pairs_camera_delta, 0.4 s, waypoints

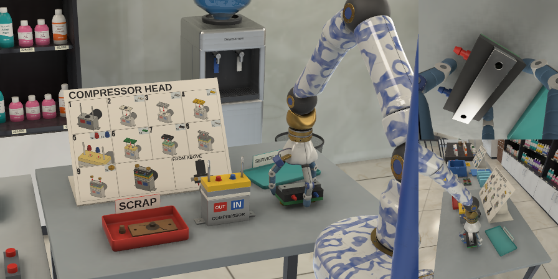R 227 135 1801, 0 93 37, -30 -35 89, 97, tips 0 -57 147, 49 28 147, -49 28 147. Base. Camera 797, 1 -93 -36

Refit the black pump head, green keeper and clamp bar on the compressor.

position x=+0 y=+0 z=+0 rotation rx=+0.0 ry=+0.3 rz=+0.4 grip=-26 thumb thumb_x=+0 thumb_y=+13 thumb_z=+0 index index_x=-12 index_y=-7 index_z=+0 middle middle_x=+12 middle_y=-7 middle_z=+0 | base forward=+0 left=+0 turn_left=+0.0
